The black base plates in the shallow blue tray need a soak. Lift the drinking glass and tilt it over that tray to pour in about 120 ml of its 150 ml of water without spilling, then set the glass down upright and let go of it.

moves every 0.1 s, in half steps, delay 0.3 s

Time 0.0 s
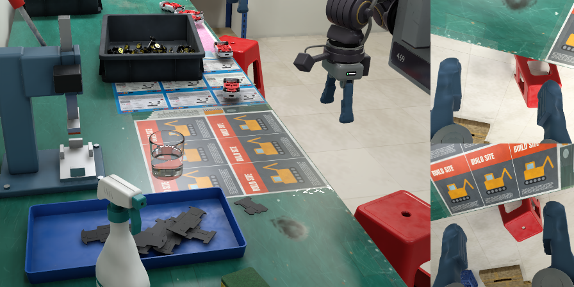C528 R514590595500600500477500597072e580538613 L556611498500600500477500597072e611543482

hold
B502499495
B508496483
B516491467
B524486452
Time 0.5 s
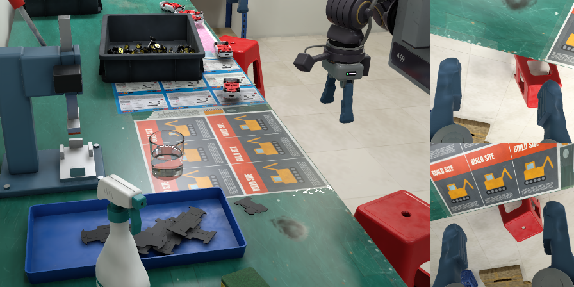C528 R514590595500600500477500597072e580538613 L556611498500600500477500597072e611543482

B529483441
B531481434
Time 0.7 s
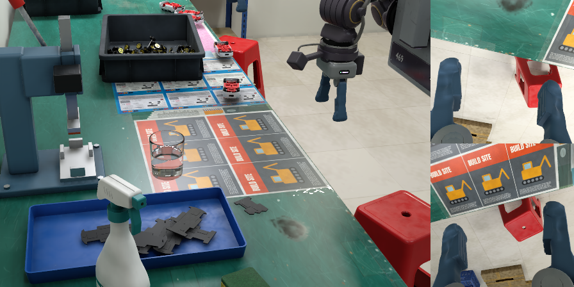C528 R513591599500600500480500598072e580538614 L552611501500600500480500598072e608543483

B532481431
B531482433
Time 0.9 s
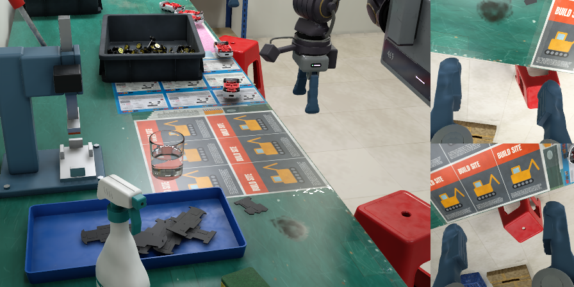C528 R509590611500600500488500599072e577538620 L540611510500600500488500599072e597543486

B528484441
B523487452
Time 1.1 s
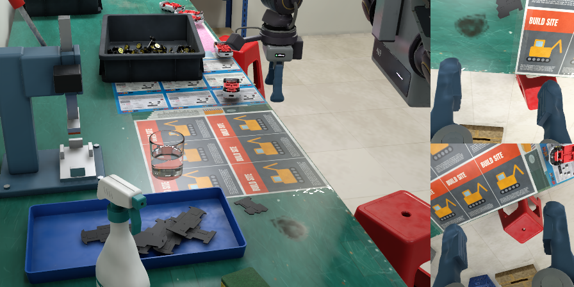C528 R506590626500600500498500600072e575538628 L527611522500600500499500600072e581543493

B516491466
B508495482
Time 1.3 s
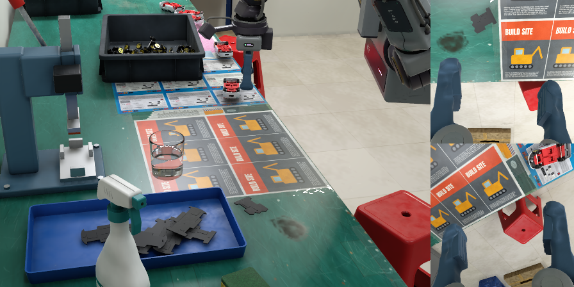C528 R505590641500600500509500600072e574538636 L515611536500600500509500600072e566543501

hold
hold
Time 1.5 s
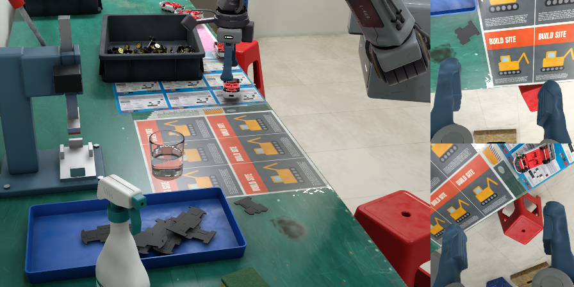C528 R505590652500600500515500599072e573538642 L508611546500600500515500599072e555543509

hold
hold
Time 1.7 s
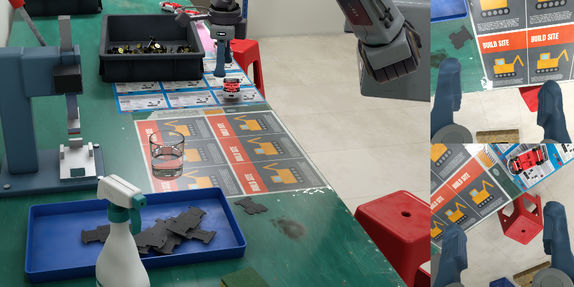C528 R505590655500600500517500598072e573538645 L506611549500600500517500598072e550543512

hold
hold
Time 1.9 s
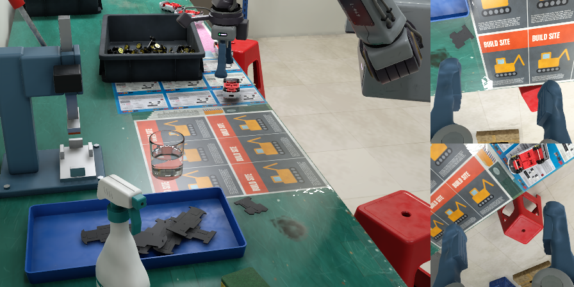C528 R506590654500600500517500599072e573538644 L506611548500600500517500599072e550543512

L497502499500502500494
L478514499502508499500
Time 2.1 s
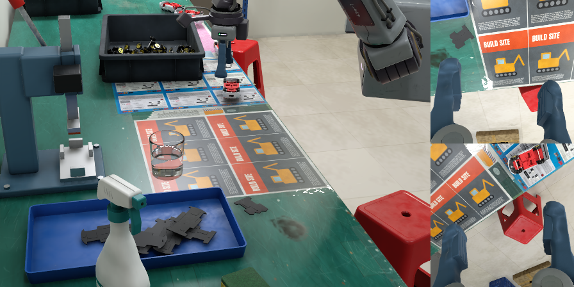C528 R505590654500600500517500599072e573538644 L506611548500600500517500599072e551543512

L456530496504518499485
L432548494507528495500
L417558493509536495487
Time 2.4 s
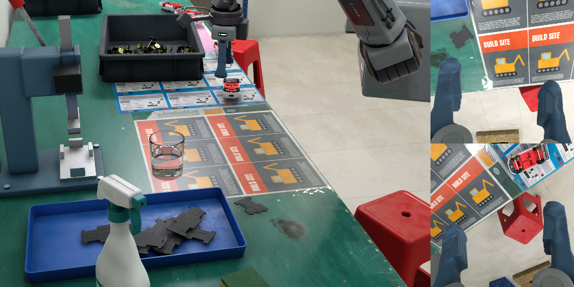C528 R506590654500600500517500599072e573538644 L506611548500600500517500599072e551543512

L408568492509540497500
L406572491509540497486
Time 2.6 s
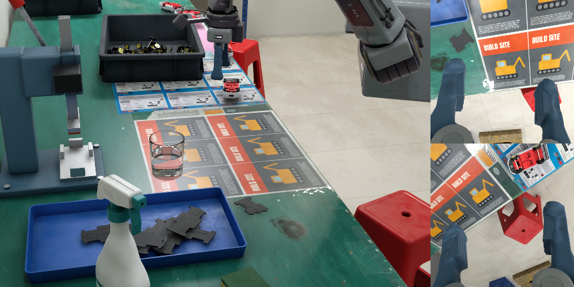C528 R506590654500600500517500599072e573538644 L503613548501600501521499598061e549544513

L408578492509542497500
L411582493510542499492
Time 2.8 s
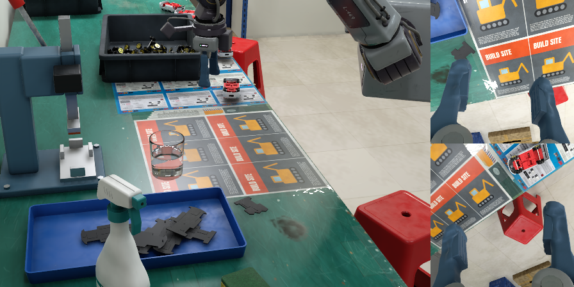C528 R505590654500600500517500599072e573538644 L497618547503600503530496595053e544547515

L421588494510542499500
L432590494510540499500
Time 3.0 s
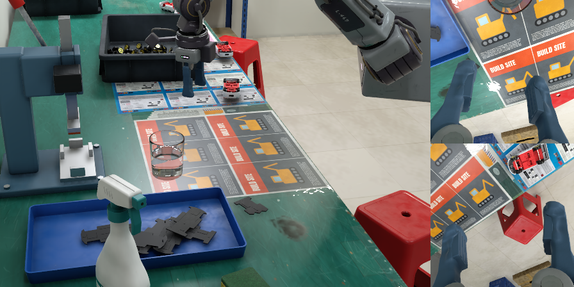C528 R505590654500600500517500599072e573538644 L489624546505600505541493591044e539551519

L454584495508534497500
L471572497506526500500
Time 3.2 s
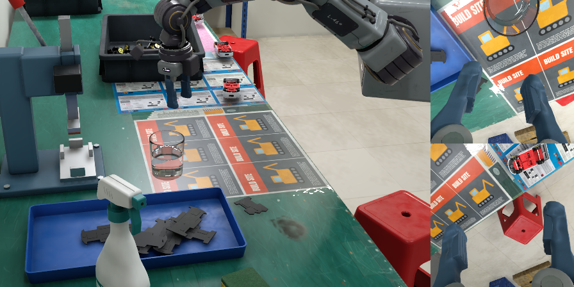C528 R505590654500600500517500599072e573538644 L481630546507599508552490585036e534557524

L487546498504516501500
hold
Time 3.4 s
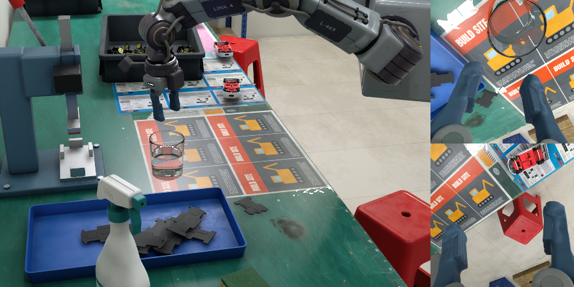C528 R505590654500600500517500599072e573538644 L476636545509599509559487580036e529564527

L497508499
hold
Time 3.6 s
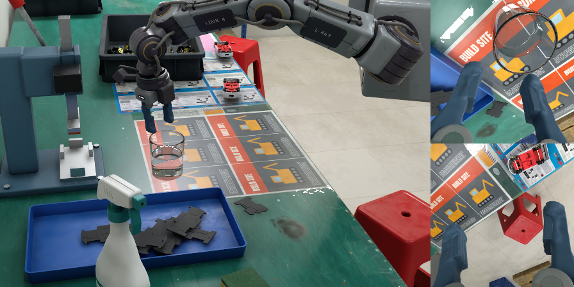C528 R505590654500600500517500599072e573538644 L472644545511599511568485572036e526570529

hold
hold
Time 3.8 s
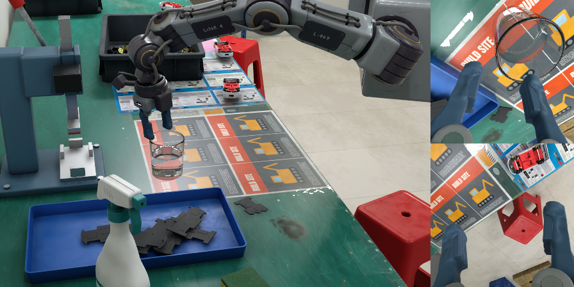C528 R506590654500600500517500599072e573538644 L472647545511599511570484570036e525572529

L493516509
L484534516500500500492
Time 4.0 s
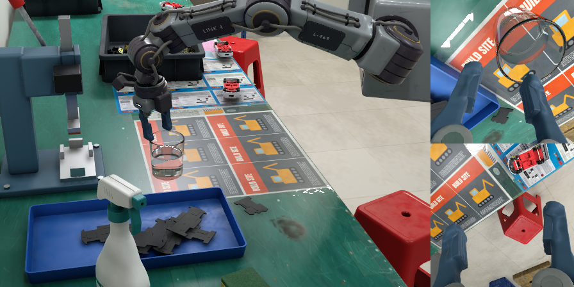C528 R505590654500600500517500599072e573538644 L472647545511599511570484569036e525572529

L485552518
L490558514500500500482
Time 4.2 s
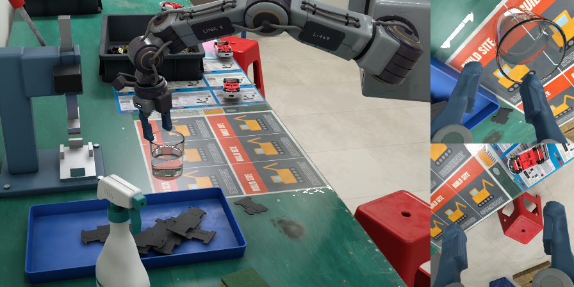C528 R505590654500600500517500599072e573538644 L472647545511599511570484569036e525572529

L494554506
L497546503
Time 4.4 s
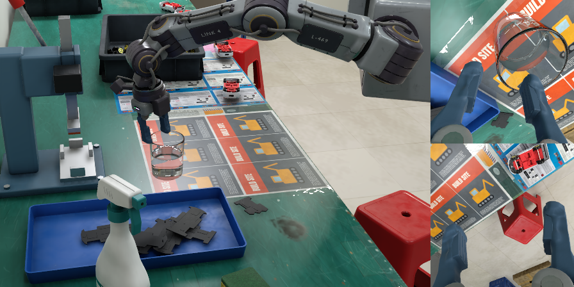C528 R505590654500600500517500599072e573538644 L470651546511599511570484569036e525575531

L498530501
hold
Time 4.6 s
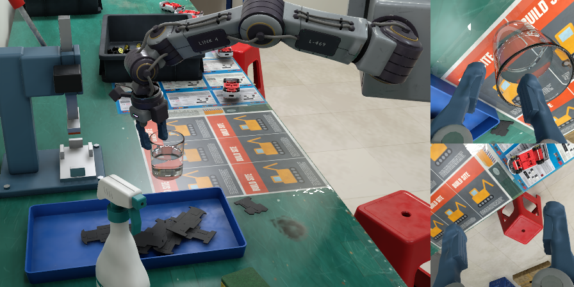C528 R505590654500600500517500599072e573538644 L469656547512599511570484569028e523579532

hold
L500502500500500500482
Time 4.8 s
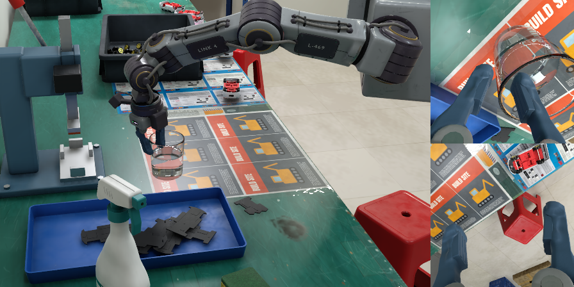C528 R505590654500600500517500599072e573538644 L469660548512599511570484569018e523582533

L500500500
hold
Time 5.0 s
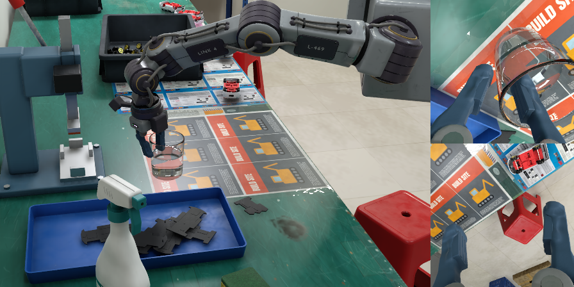C528 R505590654500600500517500599072e573538644 L469661548511599511570484570018e523584533

hold
hold
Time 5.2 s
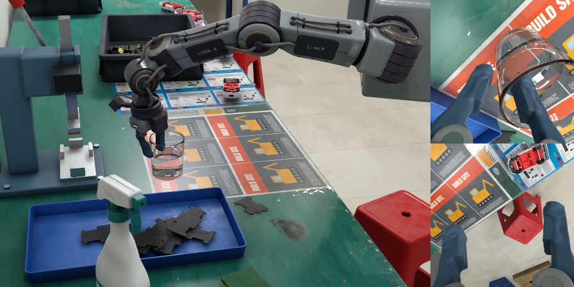C528 R505590654500600500517500599072e573538644 L469661548511599511570484570018e523584533

hold
hold
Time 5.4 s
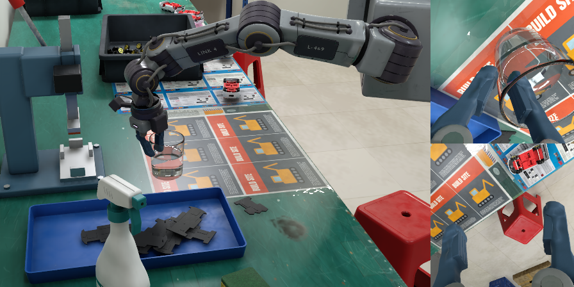C528 R505590654500600500517500599072e573538644 L469661548511599511570484570005e523584533

hold
hold
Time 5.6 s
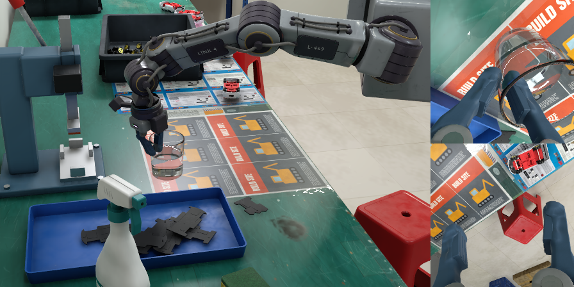C528 R505590654500600500517500599072e573538644 L469661548511599511570484570003e523584533

hold
L500488500
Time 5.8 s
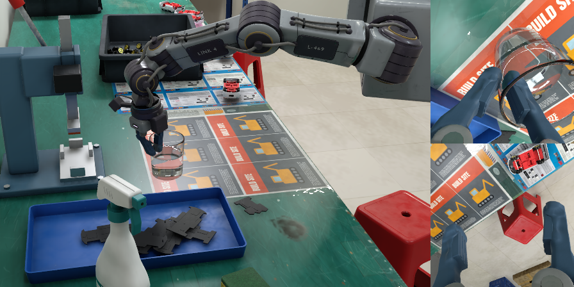C528 R505590654500600500517500599072e573538644 L469661548511599511570484570003e523584533

L501476497503502497500
L499454490506502494500
L495436474506504494500
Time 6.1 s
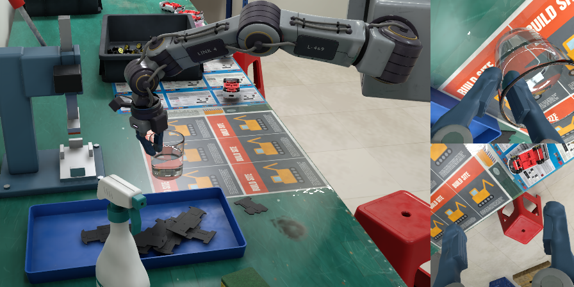C528 R505590654500600500517500599072e573538644 L469661548511599511570484570003e523584533

L488430443503510497500
L481434411498516505500
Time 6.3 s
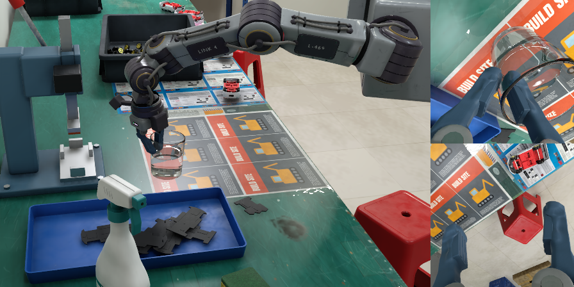C528 R506590654500600500517500599072e573538644 L469659547512599512570483569003e523583533

L476446385489522512500
L470458373486524520500
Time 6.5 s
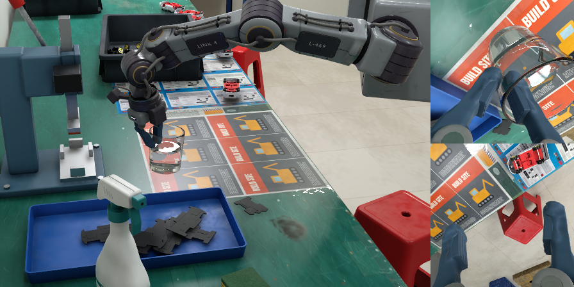C528 R506590654500600500517500599072e573538644 L469653545514598513571481568003e523581532

L465470370482526526500
L460478370480526528500
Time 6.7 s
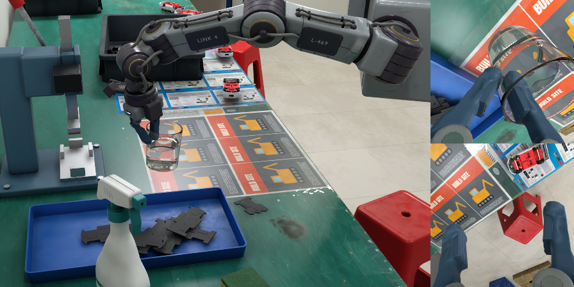C528 R506590654500600500517500599072e573538644 L468649540514598512573482565003e524578530

L456484376480526533500
L452486383480526535500
